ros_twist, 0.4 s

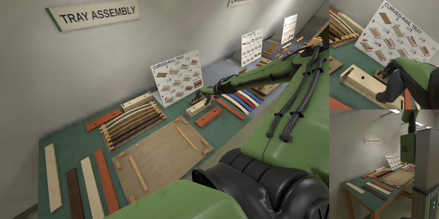R 490 -460 88, 1 0 -100, 98 21 1, 51, tips 15 14 124, 24 80 125, 6 80 125, -10 40 66. Base. Head -23 52. Camera 120 -30 630, 57 -24 -78, -39 -92 0

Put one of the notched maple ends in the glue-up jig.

twist: {linear: {x: -0.001, y: -0.001, z: -0.054}, angular: {x: 0.00, y: 0.00, z: 0.00}}
gripper: {position: 0.052}
thumb: {thumb_x: 0.000, thumb_y: 0.000, thumb_z: 0.000}
index: {index_x: 0.000, index_y: 0.000, index_z: 0.000}
middle: {middle_x: 0.000, middle_y: 0.000, middle_z: 0.000}
ring: {ring_x: 0.000, ring_y: 0.000, ring_z: 0.000}
cmd_vel: {linear: {x: 0.000, y: 0.000}, angular: {z: 0.000}}
head: {pan: 0.00, tilt: 0.00}
